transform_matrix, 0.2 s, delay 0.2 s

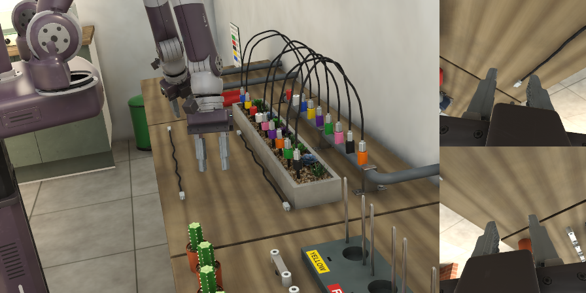R 320 -312 111, -17 -31 -94, 81 -59 5, 42. L 417 150 106, 18 38 -91, -97 -8 -23, 42. Base. Camera -53 -1322 589, 34 86 -37, 91 -40 -12
right matrix: 0.569 0.805 -0.166 0.320 0.745 -0.591 -0.311 -0.312 -0.349 0.053 -0.936 0.111; gripper: 0.042
left matrix: 0.162 -0.971 0.179 0.417 -0.921 -0.084 0.380 0.150 -0.354 -0.226 -0.908 0.106; gripper: 0.042
base: 0.000 0.000 0.000

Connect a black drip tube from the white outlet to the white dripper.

right matrix: 0.365 0.903 -0.228 0.289 0.740 -0.430 -0.517 -0.256 -0.565 0.020 -0.825 0.094
left matrix: -0.008 -0.986 0.168 0.407 -0.834 0.099 0.543 0.220 -0.552 -0.136 -0.823 0.092
